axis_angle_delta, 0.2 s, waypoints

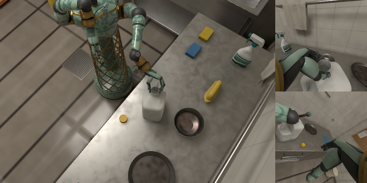R 396 13 1294, 0 0 -100, 100 0 0, 81, tips 13 -10 103, 18 89 104, 3 90 105. L 594 266 1161, 71 -8 -70, -11 -99 1, 33, tips 13 -15 105, 22 -60 105, 4 -62 105. Camera 994 134 2188, -37 4 -93, 13 99 -1

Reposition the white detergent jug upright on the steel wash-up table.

right position: 0.0 0.0 0.0; rotation: 0.79 -0.61 0.00 0.1
left position: -0.2 0.1 1.6; rotation: 0.01 -0.12 -0.99 4.8; gripper: 1.9; thumb: 0.6 -4.3 -2.0; index: -0.6 2.9 -1.2; middle: 0.0 1.7 -0.6
